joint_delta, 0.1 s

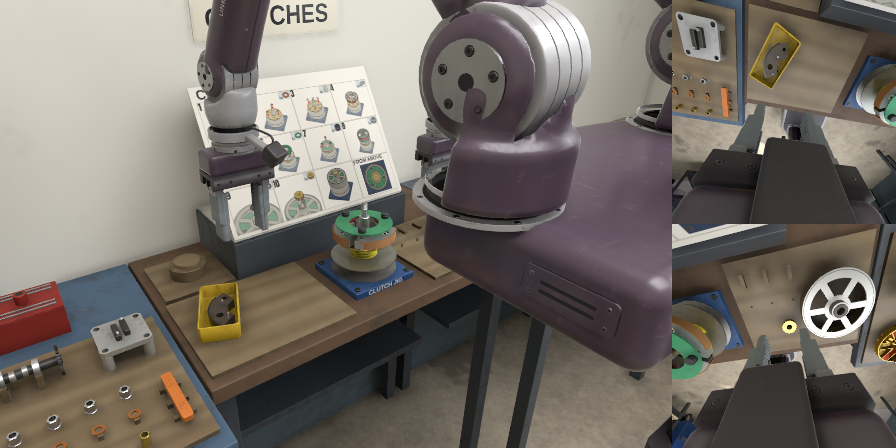R joints 0 41 35 81 1 24 -1, 468 -187 128, -1 1 -100, 0 -100 -1, 44. L joints 11 29 33 92 -1 27 -9, 439 262 195, 0 1 -100, 0 -100 -1, 52. Torso joints 799. Base. Camera -197 532 532, 74 -51 -44, -57 -82 -1

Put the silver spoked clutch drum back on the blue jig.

R567538497470489493444500 L500500500500499500501500 B500500500
